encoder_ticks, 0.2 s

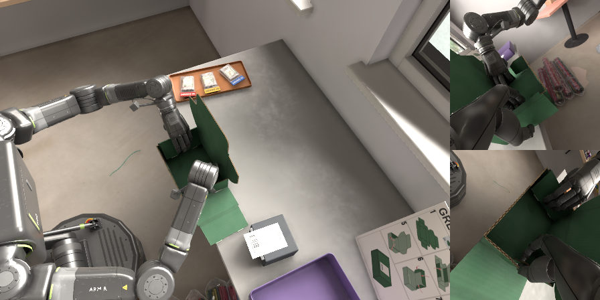R joints 85 22 -60 76 70 -85 -52, 630 -103 791, 28 -33 -90, 1 94 -34, 40, tips 20 44 124, 22 57 122, 0 141 112, -16 133 108, -28 100 105. L joints 71 31 -43 81 92 -83 -49, 573 113 796, 1 -14 -99, -7 99 -14, 36, tips 14 -24 124, 20 -75 125, 3 -75 125, -13 -74 121, -27 -71 109. Torso joints 146. Base. Camera 480 -507 1817, 21 45 -87, 92 -40 1
3013,2303,1365,2909,2847,1086,1462,40,20,44,124,22,57,122,0,141,112,-16,133,108,-28,100,105,2858,2402,1563,2969,3091,1108,1485,36,14,-24,124,20,-75,125,3,-75,125,-13,-74,121,-27,-71,109,146,0,0,2048

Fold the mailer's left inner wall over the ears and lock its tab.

3015,2294,1348,2896,2833,1078,1460,24,20,65,114,21,45,117,4,134,118,-15,134,108,-28,100,105,2857,2403,1571,2971,3099,1110,1484,37,14,-24,124,20,-75,124,4,-75,124,-13,-73,121,-27,-71,109,146,0,0,2048
